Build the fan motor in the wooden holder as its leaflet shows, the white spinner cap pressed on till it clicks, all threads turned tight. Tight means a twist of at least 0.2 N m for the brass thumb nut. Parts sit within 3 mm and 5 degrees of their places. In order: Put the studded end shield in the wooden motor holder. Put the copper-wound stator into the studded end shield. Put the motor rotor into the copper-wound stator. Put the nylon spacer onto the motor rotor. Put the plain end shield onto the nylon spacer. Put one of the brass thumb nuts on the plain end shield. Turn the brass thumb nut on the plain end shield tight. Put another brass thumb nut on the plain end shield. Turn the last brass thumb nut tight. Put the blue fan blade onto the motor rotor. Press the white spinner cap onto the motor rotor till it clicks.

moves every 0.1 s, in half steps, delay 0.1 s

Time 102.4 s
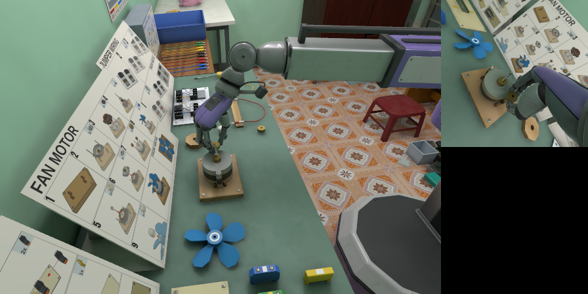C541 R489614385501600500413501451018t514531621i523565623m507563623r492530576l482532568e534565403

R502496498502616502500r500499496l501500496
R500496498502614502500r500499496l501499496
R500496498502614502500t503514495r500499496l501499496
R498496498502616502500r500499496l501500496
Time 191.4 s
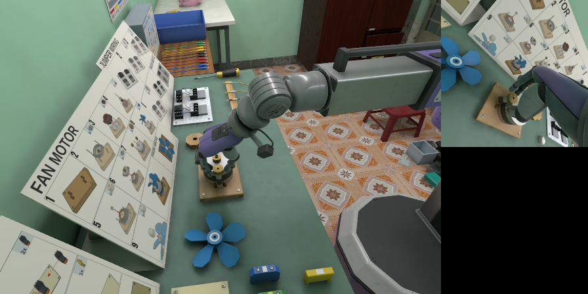C541 R491614362499598518401501489027t513526621i524567622m506567622r491530573l484531562e543565366

R502498506496386500500t502504501i500500501m500498501r500501505l498501508
R502498506496386500500t502505501i500497501
R502500506496410500500t501505500m500497501
R502498504496450500500t501505500i500494499m500496500l500501502
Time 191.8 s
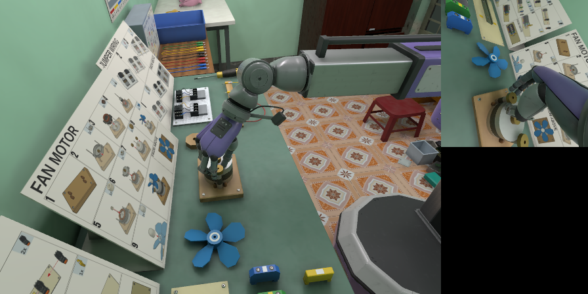C541 R491614362487598512438501421025t514528622i524568623m506567623r491531577l482532569e538565383

R502498502498508498500t500501500i500497500m500497500
R500498500500566498500t500506498i500495499m500498499r500500498l501500500
R500498498500602498500t501511496i499493499m500497498r500499496l501499497
R500498498500614500500t503515494i498491498m500495497l502499496
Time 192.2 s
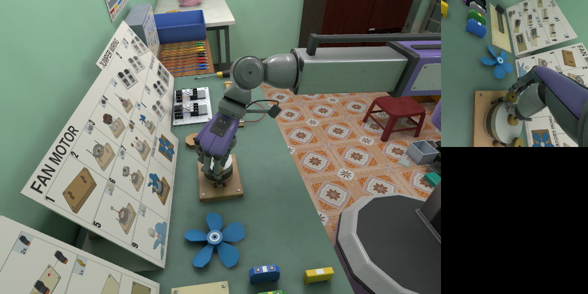C541 R491614362487599511439501421020t514529622i524565623m506564623r491531578l482532570e537565384

R500498496500616502500t504515495m500495498r500499496
R498496496502614502500i498490498m500495498r500499496l502500496
R498496498502614502500r500499496l501499496
R496496498502614502500t505515495r500499496l501499496
